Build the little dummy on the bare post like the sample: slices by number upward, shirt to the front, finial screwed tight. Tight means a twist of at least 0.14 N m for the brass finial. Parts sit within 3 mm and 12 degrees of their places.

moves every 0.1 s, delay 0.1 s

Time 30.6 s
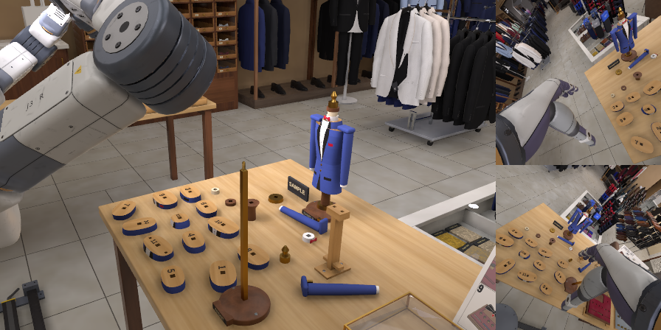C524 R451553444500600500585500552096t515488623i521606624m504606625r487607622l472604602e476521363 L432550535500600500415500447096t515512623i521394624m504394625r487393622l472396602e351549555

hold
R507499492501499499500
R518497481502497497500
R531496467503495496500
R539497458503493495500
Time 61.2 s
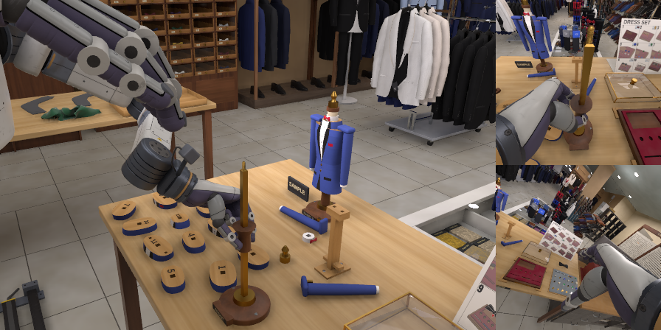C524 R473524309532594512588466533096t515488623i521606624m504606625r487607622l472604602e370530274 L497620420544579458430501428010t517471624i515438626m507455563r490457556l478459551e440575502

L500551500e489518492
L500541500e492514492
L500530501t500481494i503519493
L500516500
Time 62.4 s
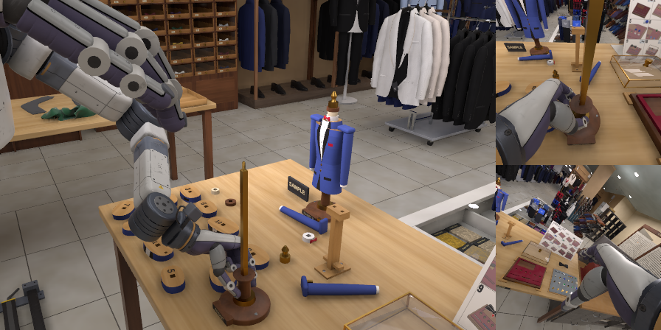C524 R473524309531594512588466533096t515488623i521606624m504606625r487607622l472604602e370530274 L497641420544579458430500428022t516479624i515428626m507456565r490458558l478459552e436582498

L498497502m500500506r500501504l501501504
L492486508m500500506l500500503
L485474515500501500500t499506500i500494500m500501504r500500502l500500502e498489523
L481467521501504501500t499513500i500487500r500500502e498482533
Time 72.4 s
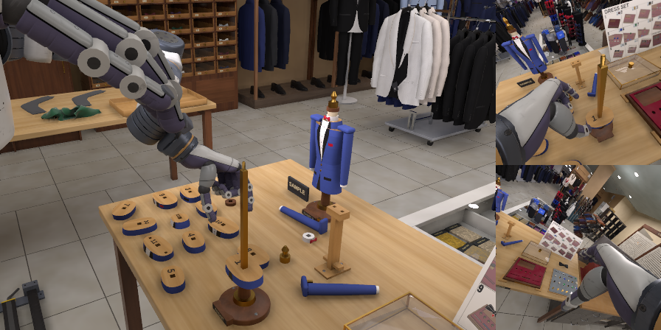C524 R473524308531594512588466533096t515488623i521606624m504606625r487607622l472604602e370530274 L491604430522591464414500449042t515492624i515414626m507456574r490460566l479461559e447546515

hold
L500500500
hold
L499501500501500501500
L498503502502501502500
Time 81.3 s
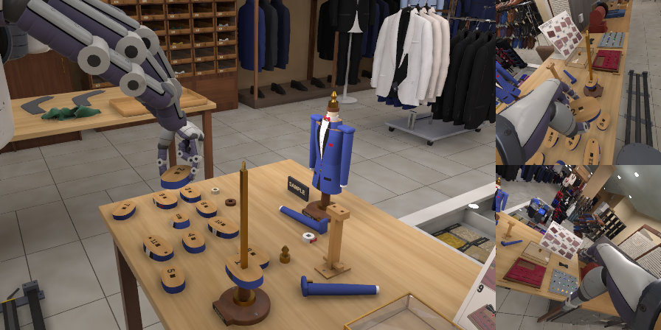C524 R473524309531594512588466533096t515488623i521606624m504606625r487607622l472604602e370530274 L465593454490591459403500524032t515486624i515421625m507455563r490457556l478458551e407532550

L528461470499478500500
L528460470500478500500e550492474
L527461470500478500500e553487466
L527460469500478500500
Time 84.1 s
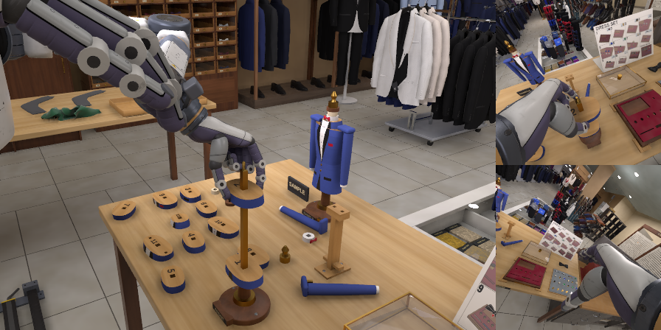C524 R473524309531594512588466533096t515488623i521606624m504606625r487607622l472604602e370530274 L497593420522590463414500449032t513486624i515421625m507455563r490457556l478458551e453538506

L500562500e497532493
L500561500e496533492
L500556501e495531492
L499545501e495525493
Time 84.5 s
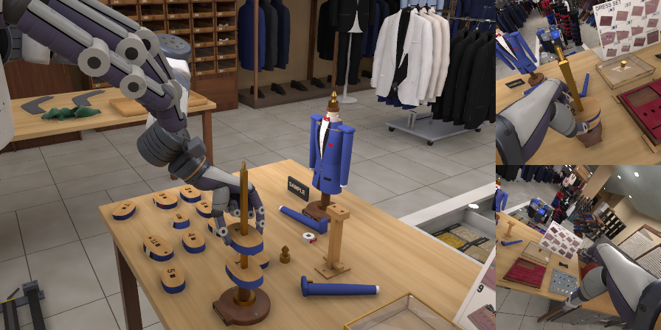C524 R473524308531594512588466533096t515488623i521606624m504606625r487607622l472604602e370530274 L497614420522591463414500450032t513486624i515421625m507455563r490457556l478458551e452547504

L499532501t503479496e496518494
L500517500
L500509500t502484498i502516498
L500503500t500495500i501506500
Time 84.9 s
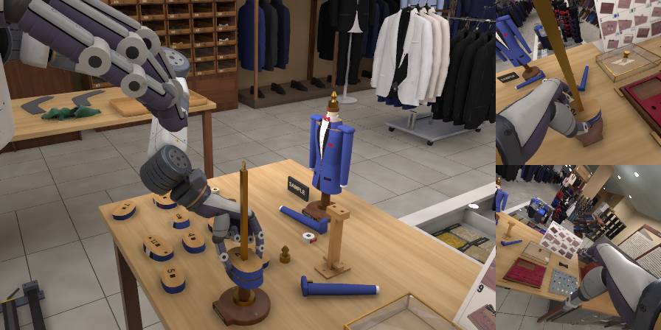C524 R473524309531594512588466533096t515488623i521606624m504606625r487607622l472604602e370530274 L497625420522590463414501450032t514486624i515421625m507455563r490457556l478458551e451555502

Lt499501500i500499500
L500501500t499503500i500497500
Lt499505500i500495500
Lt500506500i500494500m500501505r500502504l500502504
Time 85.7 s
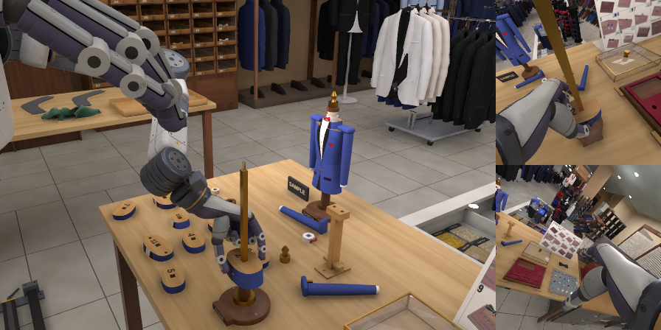C524 R473524309531594512588466533096t515488623i521606624m504606625r487607622l472604602e370530274 L497626420522590463414500449043t515492624i515414626m507456569r490460562l479460556e451556502

L488474521t501513500i500487500r500500502l500500502
L484465528t501515500i500486500m500500502r500500502e491478532
L485456525i500489499r500500502e493471530
L491448515l500500501e497468520
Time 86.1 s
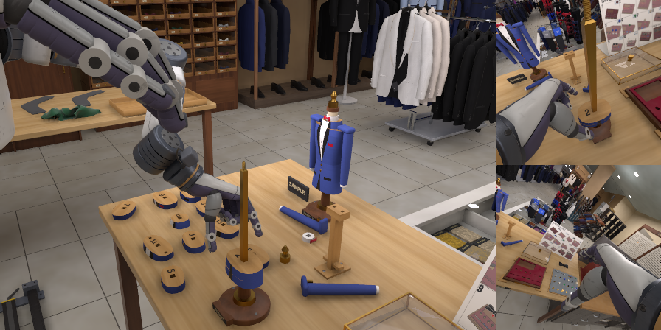C524 R473524309532594512588466533096t515488623i521606624m504606625r487607622l472604602e370530274 L492613429522590463414501449063t515506625i515400626m507456574r490460565l478460558e448548513

L497443505501500501500e501468510
L500442500l501501501e502468507
L501447499e502471504
L500458499e501477504
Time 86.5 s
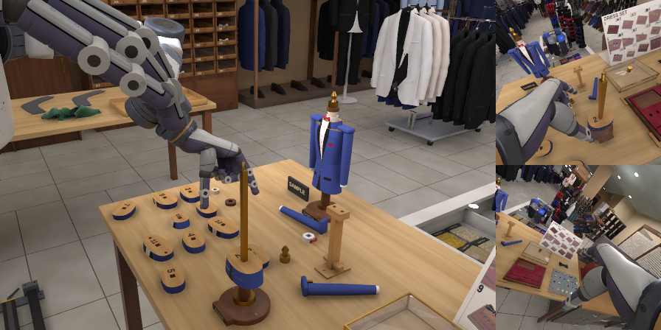C524 R473524308531594512588466533096t515488623i521606624m504606625r487607622l472604602e370530274 L491592431522591464414500449064t516507624i515399625m507456574r490460566l479461560e448536516

L500472500e501484501
L500487500
hold
hold
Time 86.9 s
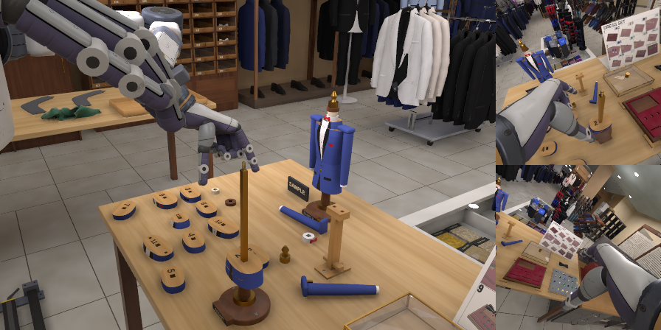C524 R473524309531594512588466533096t515488623i521606624m504606625r487607622l472604602e371530274 L491585431522591464414500449064t516507624i515399625m507456574r490460566l479461560e448532517

hold
hold
L500501501
L500503503501501501500
L500506506503501503500
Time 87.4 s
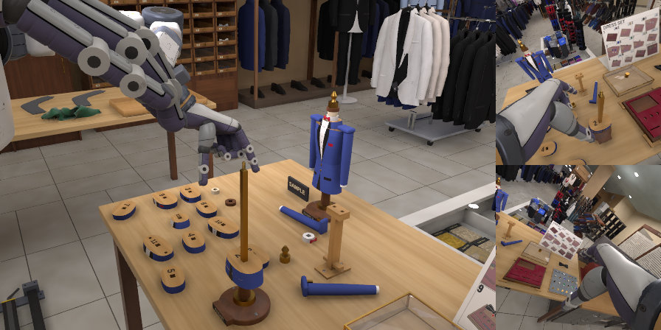C524 R473524309532594512588466533096t515488623i521606624m504606625r487607622l472604602e371530274 L491585431521591464414500449064t516507624i515399625m507456574r490460566l479461560e448532517

L501508509504502505500e497504503
L501511512506503506500e496506505
L501514515507504508500e495508506
L500517518508505509500e494509507
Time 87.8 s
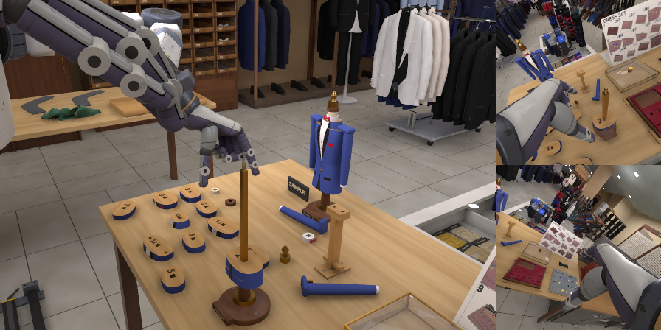C524 R473524308532594512588466533096t515488623i521606624m504606625r487607622l472604602e370530274 L491589434514594469412498452064t516507624i515399625m507456574r490460566l479461560e447534519

L499520520509506511500e493510509
L497522523509507513500e492510509
L496524526509508515500e491510510
L494524529509509517500e489513512
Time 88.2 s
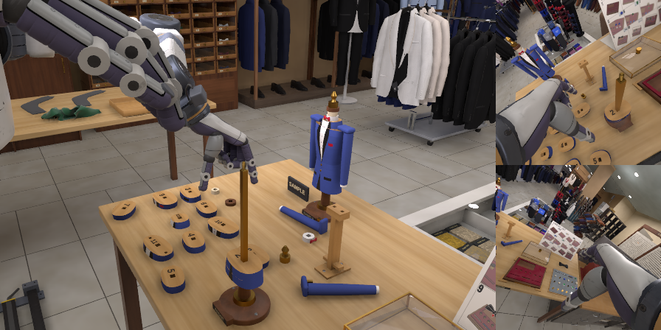C524 R473524309532594512588466533096t515488623i521606624m504606625r487607622l472604602e370530274 L490596443497598480410489459064t516507624i515399625m507456574r490460566l479461560e444538522

L492525531508511518500e488513512
L490525532507513520500e487513513
L488525533505515520500e486512513
L486525535502516521500e484512514
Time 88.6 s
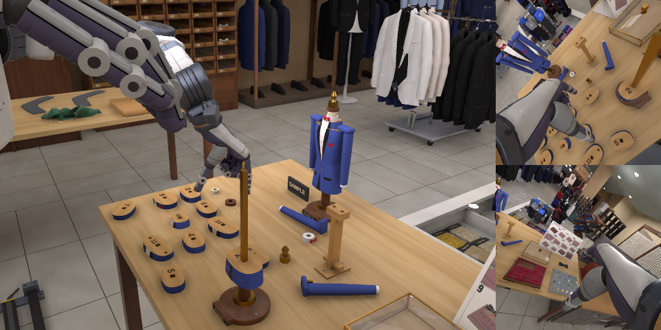C524 R473524309531594512588466533096t515488623i521606624m504606625r487607622l472604602e370530274 L485606455471595492409470471064t516507624i515399625m507456574r490460566l479461560e439543527

L484523535499517521500e482513515
L483522536497518521500e481513515
L482520536494518520500e482510514
L481519537492519518500e481509514
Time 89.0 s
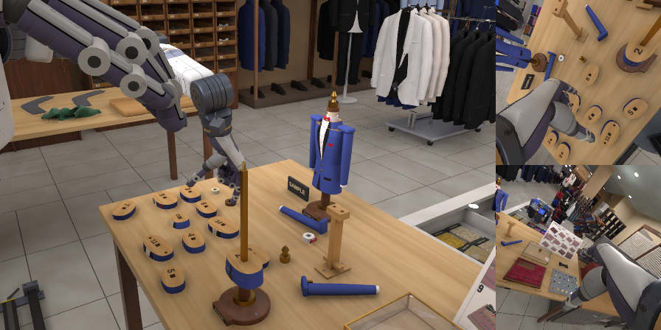C524 R473524309532594512588466533096t515488623i521606624m504606625r487607622l472604602e370530274 L478614469445584500417445491064t516507624i515399625m507456574r490460566l479461560e432547532

L481517537489519517500e479509515
L481515537486519515500e479509514
L482513537484518512500e478507514
L483512537482517509500
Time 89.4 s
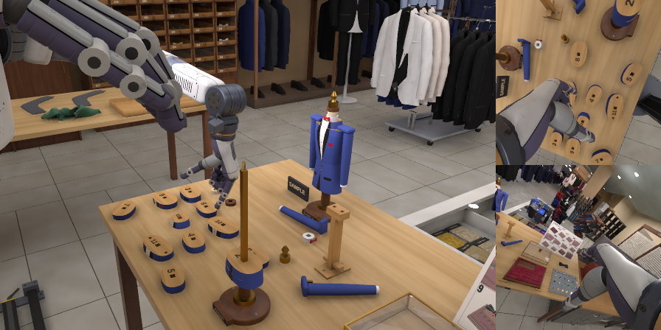C524 R473524308531594512588466533096t515488623i521606624m504606625r487607622l472604602e370530274 L470620483429570504432430520064t516507624i515399625m507456574r490460566l479461560e424550538

L483511537480516506500
L484509537480515503500
L486508537479514500500
L487507537480512497500
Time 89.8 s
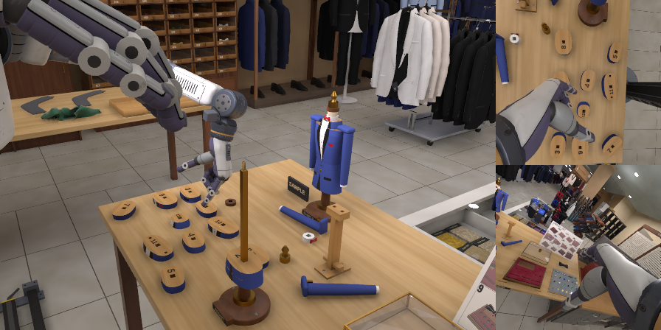C524 R473524309532594512588466533096t515488623i521606624m504606625r487607622l472604602e370530274 L464624497425566502444434551064t516507624i515399625m507456574r490460566l479461560e416552543

L489506536480511495500
L490505536482510492500
L491504534483509490500
L492503534485507489500
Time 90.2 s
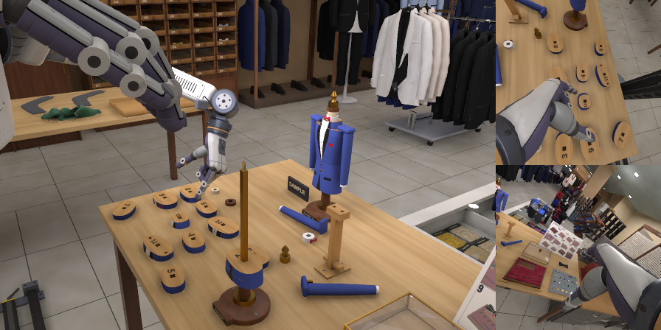C524 R473524309532594512588466533096t515488623i521606624m504606625r487607622l472604602e370530274 L460626510430571495449455573064t516507624i515399625m507456574r490460566l479461560e408552546

L493502532486506488500
L494501531488505487500
L495500529490505486500
L496500528492504487500
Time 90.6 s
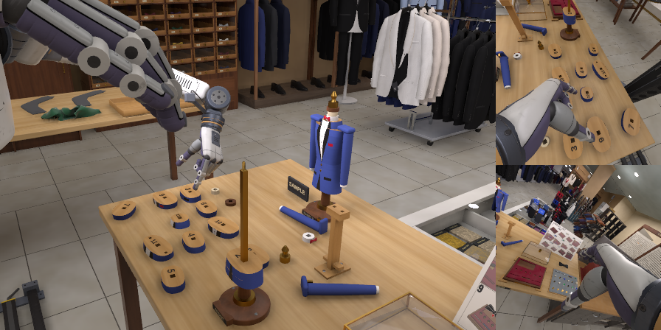C524 R473524309532594512588466533096t515488623i521606624m504606625r487607622l472604602e370530274 L458627522441580486449477583064t516507624i515399625m507456574r490460566l479461560e402551549

L497500525493503488500
L498499523495502489500
L498499520496502489500
L499498516497502491500
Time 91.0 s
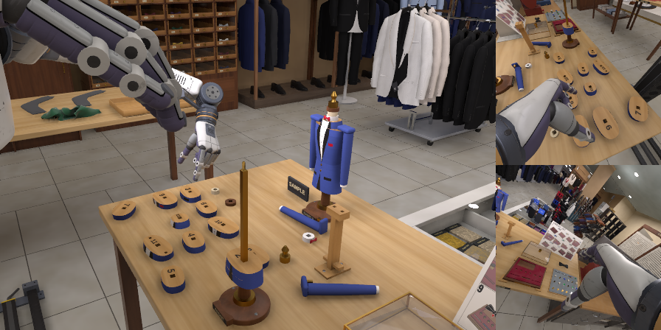C524 R473524309532594512588466533096t515488623i521606624m504606625r487607622l472604602e370530274 L457627531454587481450492586064t516507624i515399625m507456574r490460566l479461560e398550550

L499499513498502493500
L499499510498501495500
L499500506499501497500
L500500503500500498500
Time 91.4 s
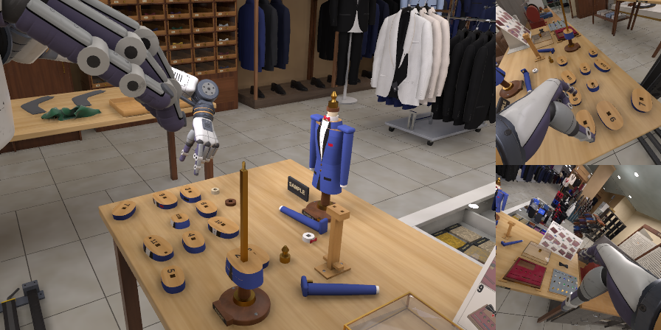C524 R473524309532594512588466533096t515488623i521606624m504606625r487607622l472604602e370530274 L457627536462590479451500587064t516507624i515399625m507456574r490460566l479461560e396549551

Le501496501
L500500500
hold
hold
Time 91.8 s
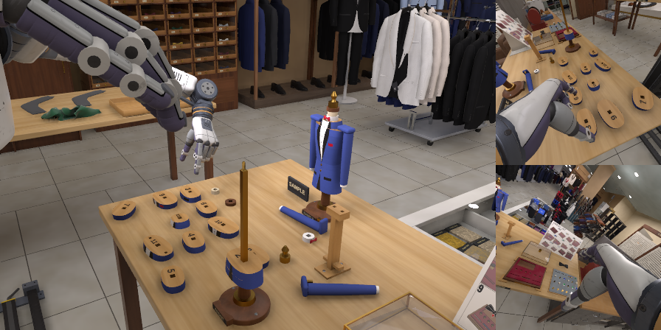C524 R473524308531594512588466533096t515488623i521606624m504606625r487607622l472604602e370530274 L457627537463591480451500587064t516507624i515399625m507456574r490460566l479461560e396548551

L498513503
L496526505
L498534501
L502530497499500500500
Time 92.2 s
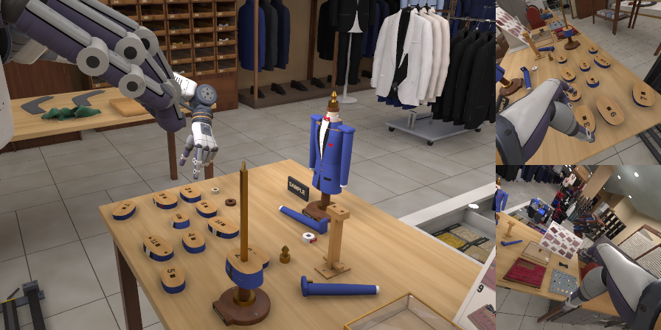C524 R473524309531594512588466533096t515488623i521606624m504606625r487607622l472604602e370530274 L456634538463591480451500587064t516507624i515399625m507456574r490460566l479461560e398552550

L503519495
hold
hold
hold
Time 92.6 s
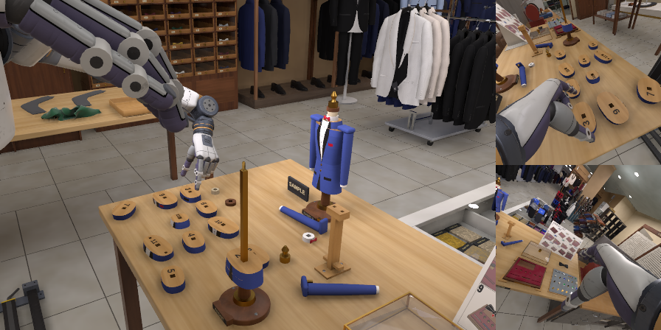C524 R473524308531594512588466533096t515488623i521606624m504606625r487607622l472604602e370530274 L457639536463591479451501587064t516507624i515399625m507456574r490460566l479461560e400556548

hold
L501513501500501500500
L501525500501502500500t499495500i500506500
L500530499
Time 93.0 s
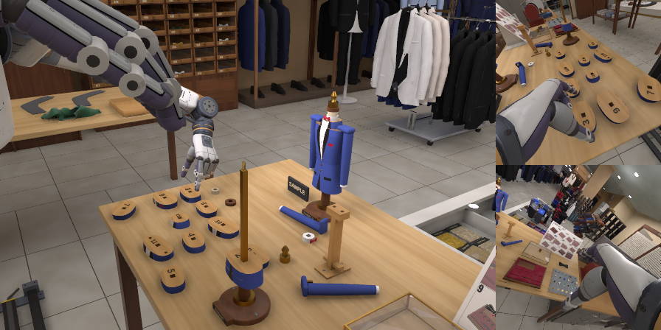C524 R473524309532594512588466533096t515488623i521606624m504606625r487607622l472604602e370530274 L457643537463591479452501588062t515506625i515401625m507456574r490460566l479461560e402559546

L500523500i500505500
L500513500500500500500t500496500i500505500
L500505500t500496500i500506500
Lt500501500
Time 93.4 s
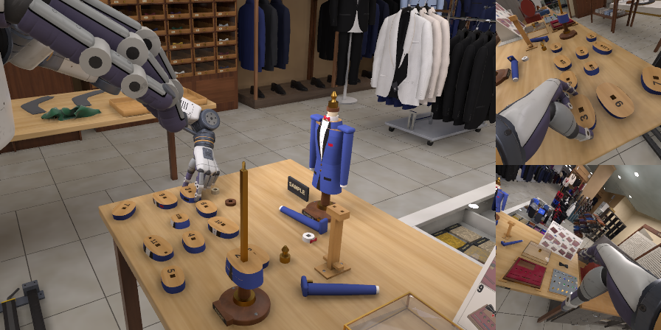C524 R473524309531594512588466533096t515488623i521606624m504606625r487607622l472604602e370530274 L457650536463591480453500588055t515502624i515408625m507456574r490460566l479461560e405563543

Lt500493501i500507501m500500499r500500499l500500499
Lt501484501i501514501m500500497r500500497l500500498
Lt501476501i501520500l501500497
Lm500500497r500500497
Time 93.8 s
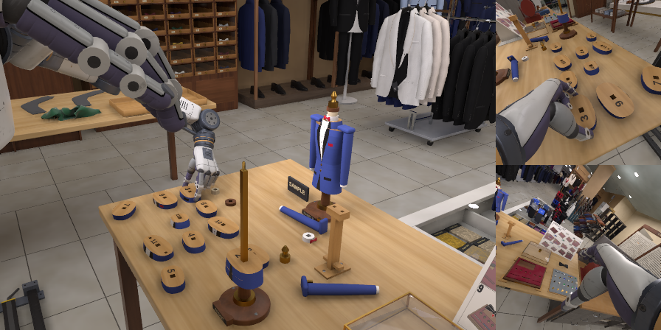C524 R473524309531594512588466533096t515488623i521606624m504606625r487607622l472604602e370530274 L457650537463591480453500588053t515501625i515410626m507456572r490460564l479461558e405563543

Lt500477500i501521499m500500497r500500497l501499497
Lm500500497r500500497
Lm500500497r500500497l500500498
Lm500500497r500500497l500500498
L501493498
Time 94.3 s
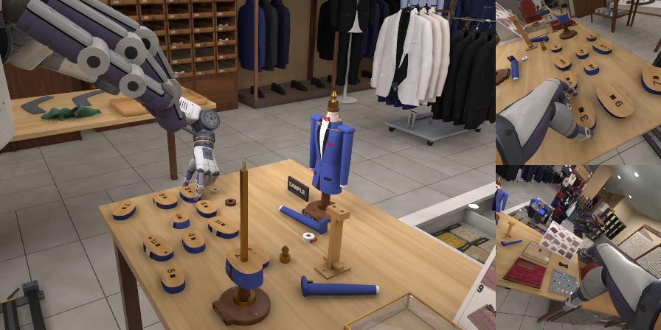C524 R473524308531594512588466533096t515488623i521606624m504606625r487607622l472604602e370530274 L457649536463591480453500588053t515501625i515410625m507456567r490460560l479461554e405563543

L502480495m500500497r500499498l500499498
L505468486e489477514
L509462473e490475514
L513461462m500499498r499499498l500499499e492478511
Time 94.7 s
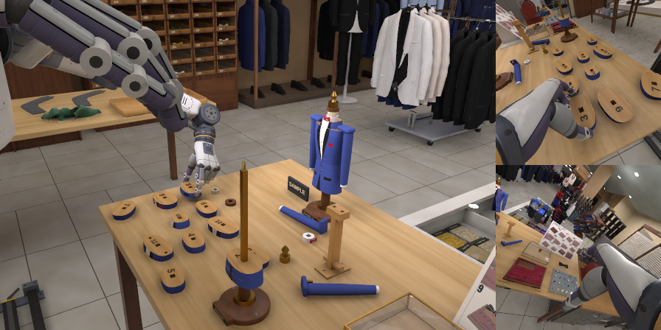C524 R473524309531594512588466533096t515488623i521606624m504606625r487607622l472604602e370530274 L458642533463591480453500588052t515500625i515410625m507456564r490459558l479460552e401556547

L515462457e495483508
L517463455499499500500e499486505
L517464454r500498499
L517463454
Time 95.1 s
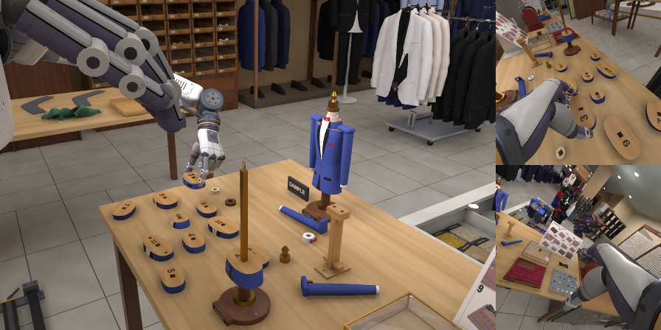C524 R473524308531594512588466533096t515488623i521606624m504606625r487607622l472604602e370530274 L464627517463591480453500588053t515500625i515410625m507455563r490458556l478459551e400550550

L516463455500499500500
L516463455
L516463454
L516463454
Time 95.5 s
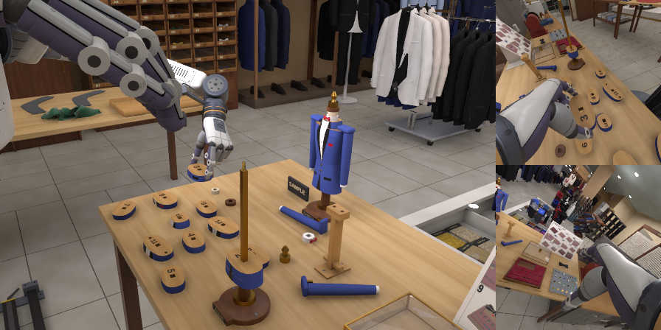C524 R473524309531594512588466533096t515488623i521606624m504606625r487607622l472604602e370530274 L470613499463591480452500588053t515500625i515410625m507455563r490457556l478459551e404548549

L516463455
L516463455499499500500e521497492
L516464454e525496490
L516463454
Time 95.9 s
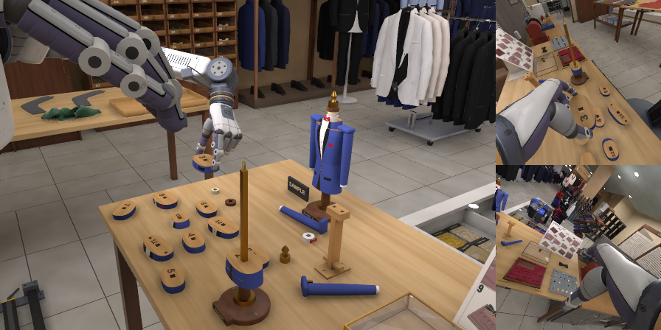C524 R473524309531594512588466533096t515488623i521606624m504606625r487607622l472604602e370530274 L476599482463591479451500587053t515500625i515410625m507455563r490457556l478459551e412547546

L516463454
L516463455500499500500
L516464455
L516463454
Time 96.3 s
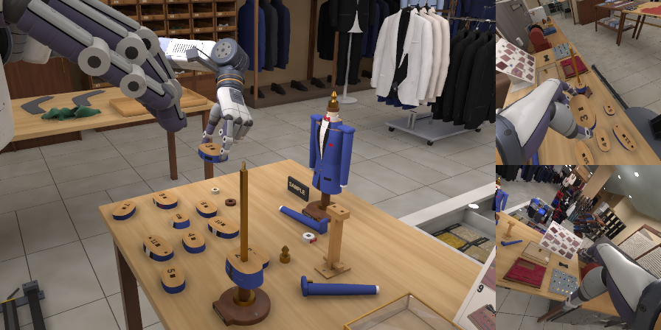C524 R473524309531594512588466533096t515488623i521606624m504606625r487607622l472604602e371530274 L483585465463591479450500587053t515500625i515410625m507455563r490457556l478459551e424546540

L516463454
L517463454e535487473
L517465454500499500500
L517470452
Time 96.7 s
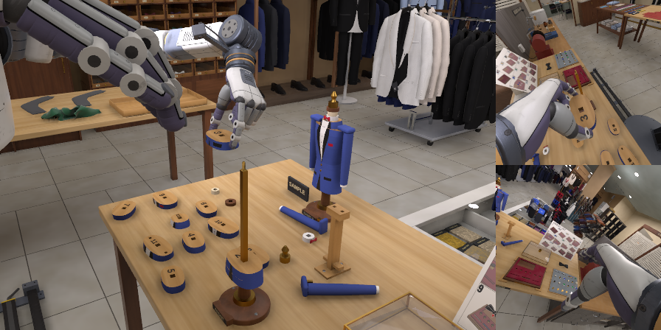C524 R473524309531594512588466533096t515488623i521606624m504606625r487607622l472604602e370530274 L489571447463591479450500587053t515500625i515410625m507455563r490457556l478459551e437542529

L518478448
L518488448
L517498451
L513507463e517499472
